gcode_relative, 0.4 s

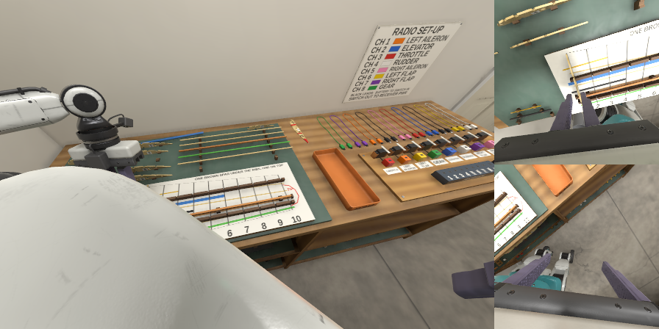R 296 -225 269, 0 0 -100, 0 -100 0, 128. L 141 437 98, -27 -21 -94, 62 -79 0, 22. Base. Head 34 49. Camera 135 44 505, 55 37 -75, 56 -83 0

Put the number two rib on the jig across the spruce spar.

T2 G91 G1 X13.7 Y23.4 Z-3.5 A-0.1 B0.1 C-15.9 S24.7
